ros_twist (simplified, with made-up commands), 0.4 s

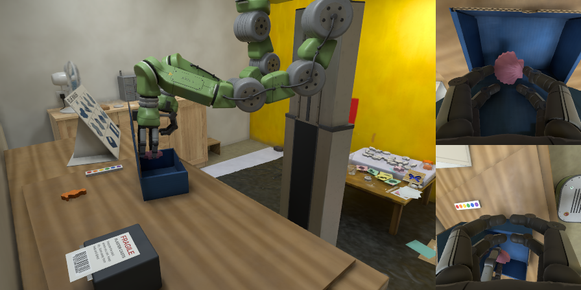R 508 -148 131, 30 -3 -95, -95 10 -30, 4, tips 18 -10 130, 18 10 131, -18 10 131, -18 -11 131. L 577 -25 116, 13 -1 -99, 9 100 0, 47, tips 18 31 147, 18 -32 147, -18 -23 146, -18 23 146. Base. Camera 719 849 442, -39 -86 -34, -91 42 -2

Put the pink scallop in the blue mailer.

right_twist: {linear: {x: 0.000, y: 0.000, z: 0.000}, angular: {x: 0.00, y: 0.00, z: 0.00}}
right_gripper: {position: 0.005}
right_thumb: {thumb_x: 0.000, thumb_y: 0.000, thumb_z: 0.000}
right_index: {index_x: 0.000, index_y: 0.000, index_z: 0.000}
right_middle: {middle_x: 0.000, middle_y: 0.000, middle_z: 0.000}
right_ring: {ring_x: 0.000, ring_y: 0.000, ring_z: 0.000}
left_twist: {linear: {x: 0.000, y: -0.001, z: -0.120}, angular: {x: 0.00, y: 0.00, z: 0.00}}
left_gripper: {position: 0.031}
left_thumb: {thumb_x: 0.000, thumb_y: -0.017, thumb_z: -0.006}
left_index: {index_x: 0.000, index_y: 0.024, index_z: -0.008}
left_middle: {middle_x: 0.000, middle_y: 0.023, middle_z: -0.007}
left_ring: {ring_x: 0.000, ring_y: -0.023, ring_z: -0.007}
cmd_vel: {linear: {x: 0.000, y: 0.000}, angular: {z: 0.000}}
